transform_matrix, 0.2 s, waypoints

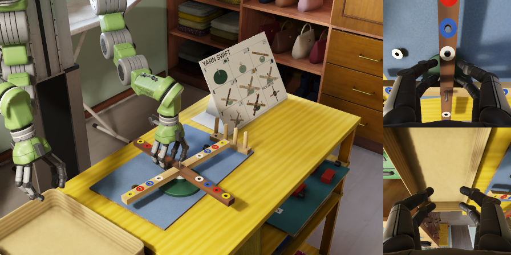R 527 -414 168, 34 2 -94, -7 100 0, 50, tips 18 -33 146, 18 33 147, -18 33 147, -18 -33 147. L 583 -6 66, 1 0 -100, 9 100 0, 36, tips 19 26 146, 18 -26 146, -18 -27 147, -18 26 147. Base. Camera 1481 -918 987, -56 64 -53, 75 67 1
right matrix: -0.937 -0.074 0.342 0.527 -0.070 0.997 0.024 -0.414 -0.343 -0.001 -0.939 0.168; gripper: 0.050; thumb: 0.018 -0.033 0.146; index: 0.018 0.033 0.147; middle: -0.018 0.033 0.147; ring: -0.018 -0.033 0.147
left matrix: -0.996 0.085 0.007 0.583 0.085 0.996 -0.004 -0.006 -0.007 -0.003 -1.000 0.066; gripper: 0.036; thumb: 0.019 0.026 0.146; index: 0.018 -0.026 0.146; middle: -0.018 -0.027 0.147; ring: -0.018 0.026 0.147
base: 0.000 0.000 0.000

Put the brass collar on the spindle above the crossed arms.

right matrix: -0.938 -0.075 0.339 0.527 -0.071 0.997 0.023 -0.414 -0.340 -0.002 -0.941 0.168; thumb: 0.018 -0.033 0.147
left matrix: -0.997 0.076 0.003 0.582 0.076 0.997 0.002 -0.007 -0.003 0.002 -1.000 0.071; index: 0.018 -0.027 0.146; ring: -0.018 0.026 0.146
